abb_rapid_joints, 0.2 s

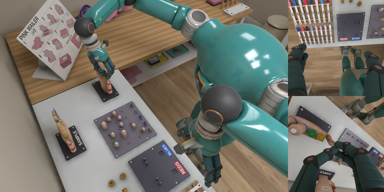R joints 113 79 -80 94 -62 91 87, 493 -259 168, -18 18 -97, -66 71 26, 0, tips 0 -4 144, 12 5 146, -12 3 145. L joints 127 87 -67 112 -61 107 -30, 411 255 302, 0 0 -100, 0 -100 0, 126, tips 0 75 145, 12 -74 147, -12 -74 147. Torso joints 400. Base. Camera 641 397 851, -28 -55 -79, -90 44 1
T_ROB_R: MoveAbsJ [113.2,79.2,-79.8,94.1,-62.4,91.4,87.2], vmax, fine, tool0;
T_ROB_R: g_MoveTo 0.0;
T_ROB_R: Set_thumb [0.0,-3.7,144.3];
T_ROB_R: Set_index [11.5,4.7,146.3];
T_ROB_R: Set_middle [-11.5,3.0,145.2];
T_ROB_L: MoveAbsJ [126.7,86.5,-67.1,112.5,-61.2,106.7,-29.9], vmax, fine, tool0;
T_ROB_L: g_MoveTo 126.1;
T_ROB_L: Set_thumb [0.0,75.1,145.4];
T_ROB_L: Set_index [11.5,-74.0,146.6];
T_ROB_L: Set_middle [-11.5,-74.0,146.6];
Set_torso [400.5];
Set_base [0.0,0.0,0.0];

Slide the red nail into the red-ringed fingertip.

T_ROB_R: MoveAbsJ [112.9,80.1,-79.7,95.4,-62.9,89.8,88.2], vmax, fine, tool0;
T_ROB_R: g_MoveTo 0.5;
T_ROB_R: Set_thumb [0.0,6.6,138.8];
T_ROB_R: Set_index [11.5,-4.1,141.9];
T_ROB_R: Set_middle [-11.5,-4.0,141.9];
Set_base [0.1,-0.1,0.0];
